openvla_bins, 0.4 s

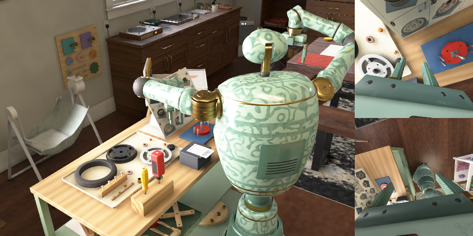R 564 -298 1785, 3 88 47, 80 26 -54, 110. L -7 16 1921, 2 88 48, 96 -15 23, 42. Base. Camera 1050, -3 -88 -47

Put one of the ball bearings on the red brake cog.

128 128 128 128 128 128 255 57 144 115 128 128 128 97 128 128 128
